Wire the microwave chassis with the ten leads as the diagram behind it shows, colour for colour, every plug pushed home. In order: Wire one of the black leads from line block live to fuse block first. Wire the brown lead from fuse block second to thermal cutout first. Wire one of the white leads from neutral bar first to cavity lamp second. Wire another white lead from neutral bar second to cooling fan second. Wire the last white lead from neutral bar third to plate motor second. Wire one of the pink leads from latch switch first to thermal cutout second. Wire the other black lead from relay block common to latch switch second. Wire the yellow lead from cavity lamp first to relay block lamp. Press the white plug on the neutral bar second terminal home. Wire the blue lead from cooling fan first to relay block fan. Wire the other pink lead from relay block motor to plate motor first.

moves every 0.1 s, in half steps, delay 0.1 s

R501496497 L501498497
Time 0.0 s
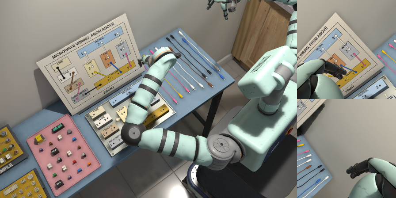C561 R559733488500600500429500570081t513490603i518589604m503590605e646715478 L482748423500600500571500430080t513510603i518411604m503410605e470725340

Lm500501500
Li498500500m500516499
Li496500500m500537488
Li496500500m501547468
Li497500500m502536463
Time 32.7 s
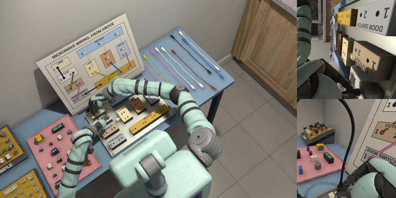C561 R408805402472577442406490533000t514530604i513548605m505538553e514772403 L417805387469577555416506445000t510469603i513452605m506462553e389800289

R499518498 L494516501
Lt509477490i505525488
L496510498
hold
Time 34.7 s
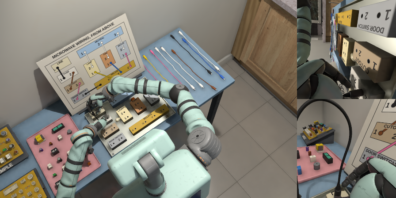C561 R409803403472577442406491533012t513522604i513556605m505537559e514771404 L418803386469578555416505445011t512478605i512443606m505464561e389799290

R513424518 L513424479
R512422516503498501500m500500502 L514422480497500499500
R509426516506496499500 L512426481496500498500
R508432514509496500500e497454511 L512434484493500495500
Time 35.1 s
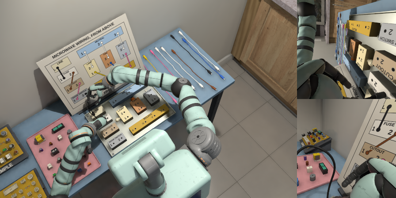C561 R411787408472578443406490532012t513522604i513556605m506537562e516763407 L421787382469578554417505445011t512477605i512444606m506464562e384793294

R509440511513494499500 L515440487489500493500
R510450506520492498500 L516452488486500492500
R509462504524490498500 L516464488482500489500
R507474501527488499500 L517474490479500487500e493466525
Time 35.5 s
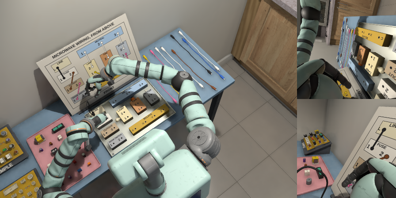C561 R413776411476585452404487526012t513522604i513556605m506537562e517753409 L424776379474584547417505445011t512477605i512444606m506464562e379782300

R506482499529486498500 L517484493478500485500
R506484499531486498500 L517488493478500485500
R506486499533486497500 L518488492478500485500
R508486498533486497500 L519488494478500485500
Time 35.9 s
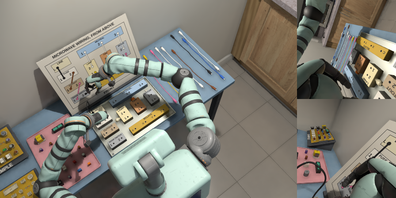C561 R414773412481594471402484513012t513522604i513556605m506537562e516748410 L428773377483593531418504444011t512477605i512444606m506464562e377774305

R508486498531484498500 L519490494476500486500
R509488500531484498500 L518490492476500486500
R509488500533486497500 L518490492477500483500
R508488498533486497500 L518488492477500483500
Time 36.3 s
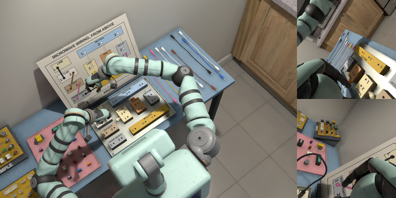C561 R416771413485599493401485497012t513522604i513556605m506537562e517745410 L432771375494599514418503443011t512477605i512444606m506464562e377767309

R508488498530486497500 L518490492478500485500
R508488498530486497500 L517490493478500485500e509490516
R508488498531486498500 L518490495478500485500e510492517
R508488498533486497500 L519490494478500485500e507490517
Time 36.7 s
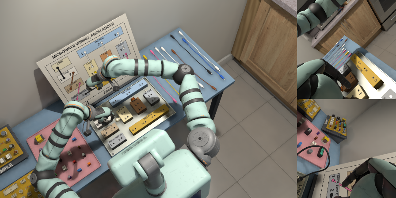C561 R417768413487598516402489483012t513522604i513556605m506537562e518742410 L436770373506600496418502442011t512477605i512444606m506464562e378763312

R509490500533486497500 L518492492476500486500e508490514
R506488499531486498500 L517490493476500486500
R508488498531486498500 L518490492478500485500
R508490498533486497500 L518492492478500485500
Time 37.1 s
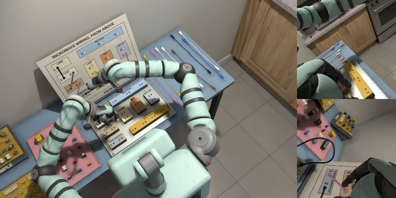C561 R419766415485591538404497471012t513522604i513556605m506537562e519739410 L440768372517596477418501442011t512477605i512444606m506464562e379761315

R509490500530486497500 L517492493479500487500
R506494499517492497500 L510494494486500492500
R502496496504498500500
hold
